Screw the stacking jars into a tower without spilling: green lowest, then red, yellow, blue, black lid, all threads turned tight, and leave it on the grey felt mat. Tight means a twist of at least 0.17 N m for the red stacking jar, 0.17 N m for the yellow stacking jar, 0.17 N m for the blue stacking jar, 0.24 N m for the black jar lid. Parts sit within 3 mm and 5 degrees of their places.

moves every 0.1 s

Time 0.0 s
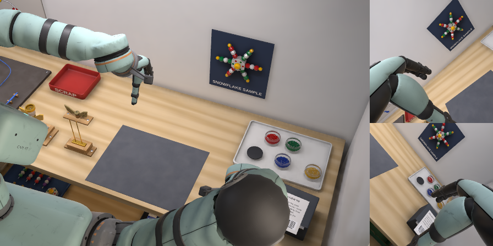C548 R529720394500600500531500595081t513490603i518589604m503590605e516621323 L471687450500600500469500405081t513510603i518411604m503411605e389635437

R499498499 L498498499
B505501502
B517502506
L499500503 B531504510
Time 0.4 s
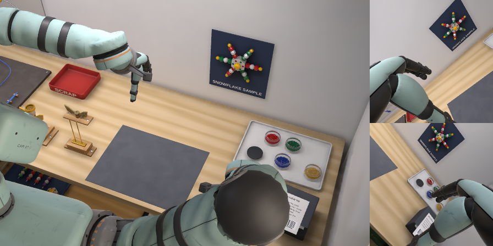C548 R529719396500600501530499595081t513490603i518589604m503590605e517621328 L470686452500600501470501405081t513510603i518411604m503411605e389635440

B543506514
B548507517
B547507517
R498498500 B540506514
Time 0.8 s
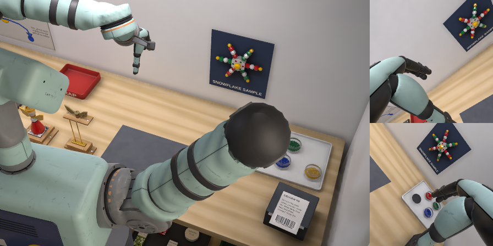C548 R530720428499600499525501597081t513490603i518589604m503590605e521621352 L469688482500600499475499403081t513510603i518411604m503410605e388635458

B528504509
hold
hold
hold
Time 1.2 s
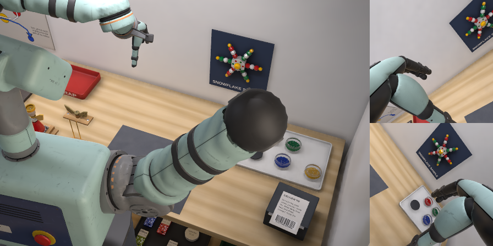C548 R529719431500600500524500597081t513490603i518589604m503590605e522621359 L468686483500600500476500403081t513510603i518411604m503411605e387634464

hold
hold
hold
hold
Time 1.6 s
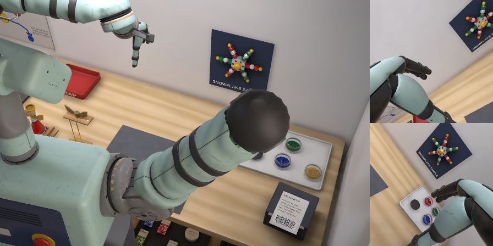C548 R530720433500600499524501597081t513490603i518589604m503590605e522621361 L468687485500600500476500403081t513510603i518411604m503411605e387635465

hold
hold
hold
R499499499 L499499499
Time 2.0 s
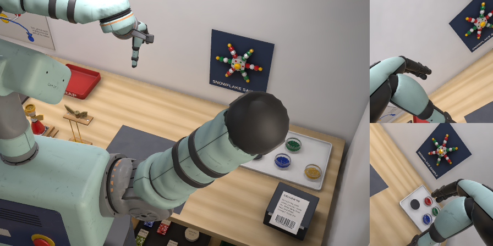C548 R530720431500600500524500597081t513490603i518589604m503590605e522621361 L468687484500600500476500403081t513510603i518411604m503411605e387635465

R499505501e503507502 L499506502e502499496
R499513502499500500500e501514502 L499514503e503499492
R500518501498500501500e499519504 L499517501e503503492
R500517501e499517505 L498513499e502504493
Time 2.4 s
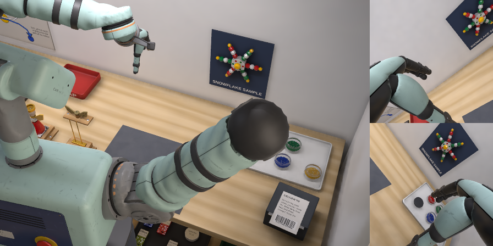C548 R530727432498600498524502597081t513490603i518589604m503590605e523626362 L468694485500600500476500403081t513510603i518411604m503411605e388635462

R499510500e500511504 L498505497e502500493
Re500504502 Le502496494
R498498498
hold
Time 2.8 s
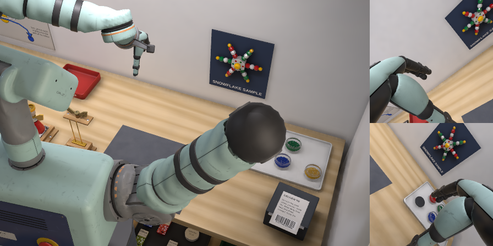C548 R530728432499600498524502597081t513490603i518589604m503590605e523629362 L468694484500600500476500403081t513510603i518411604m503411605e388634460

hold
hold
L499500500
L500503497497499498500
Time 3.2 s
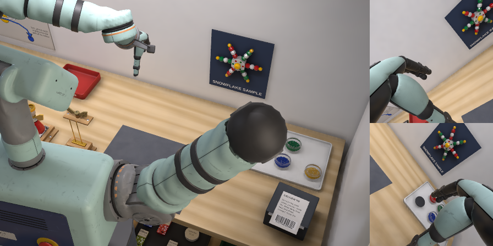C548 R530729433499600498524502597081t513490603i518589604m503590605e523629362 L468695484500600499476499403081t513510603i518411604m503411605e389634460

L503510492493497495500
L506517488489495492500e502512509
L509524483484493488500e501516512
L513529477479490485500e499522516
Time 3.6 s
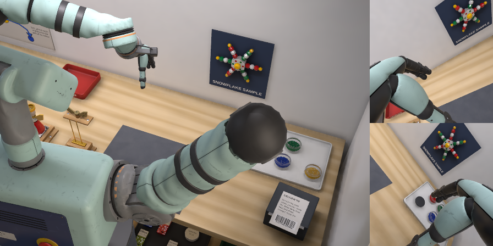C548 R530729432499600498524502597081t513490603i518589604m503590605e523629362 L473704477515597480484482403081t513510603i518411604m503410605e389639464

L515531472473486484500e499527518
L516531466467482483500e498535521
L517529461461478482500e495540522
L518524458455473482500e494545521
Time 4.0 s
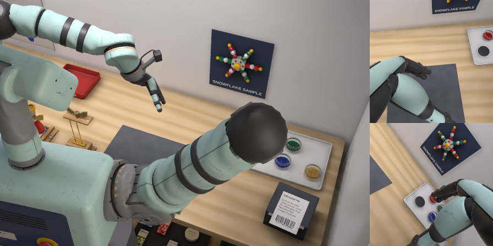C548 R530729433499600498524502597081t513490603i518589604m503590605e523629362 L482717461548567444501436423081t513510603i518411604m503410605e388653473

L518517457449468485500e493549519
L517509460443465488500e492556517
L516502465437462492500e488561514
L513497473431461496500e487565509
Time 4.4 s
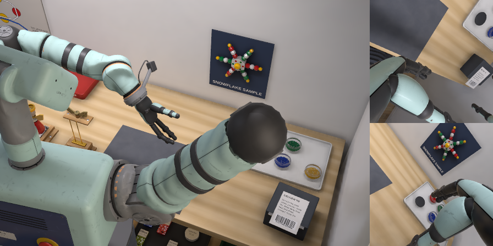C548 R530729433499600498524502597081t513490603i518589604m503590605e523629362 L491719444587506451512401507081t513510603i518411604m503410605e385676480

L509492482426462500500
L505490493422464504500
L501492504418466506500
L497496512415469507500
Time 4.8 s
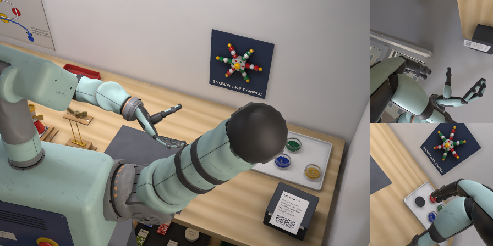C548 R530729433499600498524502597081t513490603i518589604m503590605e523629362 L494715444599490505491459591081t513510603i518411604m503410605e378703480

L493502519414473506500
L488508524413476505500
L484514527415479502500e479562467
L480520528418480499500e480554464
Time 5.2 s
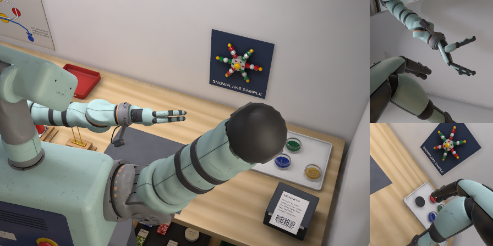C548 R530729433499600498524502597081t513490603i518589604m503590605e523629362 L489720456590532530457570557081t513510603i518411604m503410605e368729469

L477525527422481496500e481549461
L475529524428482494500e482543459
L474532520433482493500e484536459
L473533516439482493500e486530461
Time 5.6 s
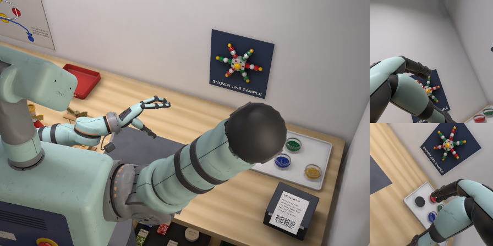C548 R530729433499600498524502597081t513490603i518589604m503590605e523629362 L478736467588548502462572441081t513510603i518411604m503410605e360747453

L474533513447482493500e488525463
L475531509454483493500e490520466
L477528506461485493500e491515470
L481523503469487494500e493512476
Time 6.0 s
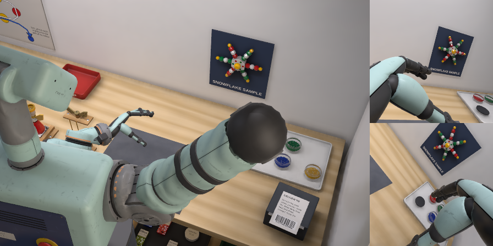C548 R530729432499600498524502597081t513490603i518589604m503590605e523629362 L469748470592539494483525405081t513510603i518411604m503410605e354756439

L485517501477490496500e496508482
L489512501485493498500e497505487
L493506500492496499500e499503493
Le500502497
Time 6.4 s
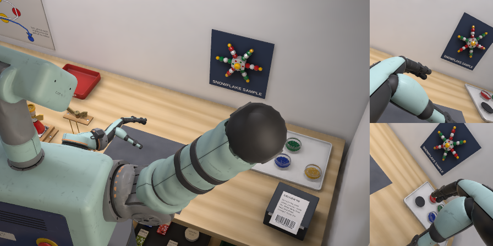C548 R530729432499600498524502597081t513490603i518589604m503590605e523629363 L464754471594534494494500400081t513510603i518411604m503410605e352758433

hold
hold
L499499499
hold
hold
L498498499
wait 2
L499498499
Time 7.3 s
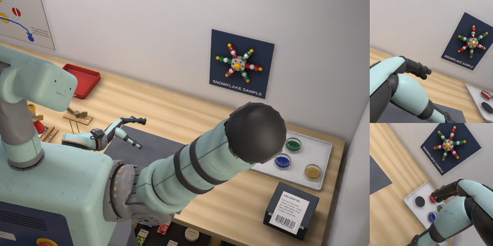C548 R530729433499600498524502597081t513490603i518589604m503590605e523629363 L464753471594534495494500400081t513510603i518411604m503410605e352759433

R501498500
R508496507502499498500
R520492518505499494500e515512497
R533488528508499491500e524520494
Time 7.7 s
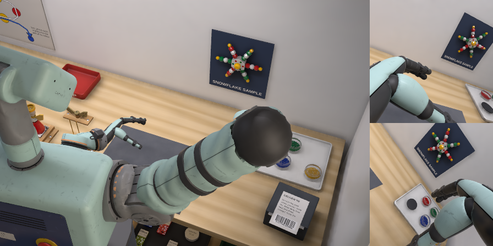C548 R537727438504600503523496597081t513490603i518589604m503590605e526631362 L464753471594534495494500400081t513510603i518411604m503410605e352759433

R546484535510500489500e530528495
R558483540510501488500e536538496
R566484541509502487500e539548499
R570489538507504488500e539556505
